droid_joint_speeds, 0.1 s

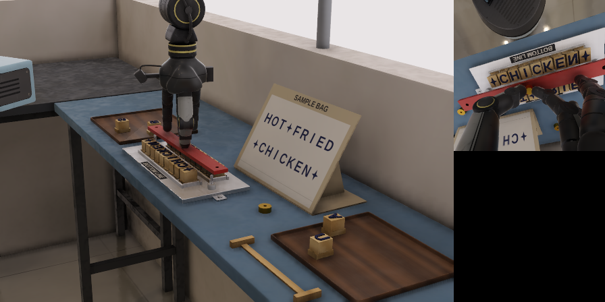R joints 29 32 -5 131 8 17 -79, 460 -259 89, 0 0 -100, 78 63 0, 9, tips 0 -18 175, 30 95 176, 0 14 177, -30 95 176. Torso joints 557. Camera -700 -1039 535, 82 47 -33, 50 -87 0

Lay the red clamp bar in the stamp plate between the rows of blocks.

[-0.13, 0.04, -0.01, -0.02, 0.05, -0.02, 0.07, 1.00, 0.000, 0.000, 0.000, 0.000, 0.000, 0.000, 0.000, 0.000, 0.000, 0.000, 0.000, 0.000, 0.008]
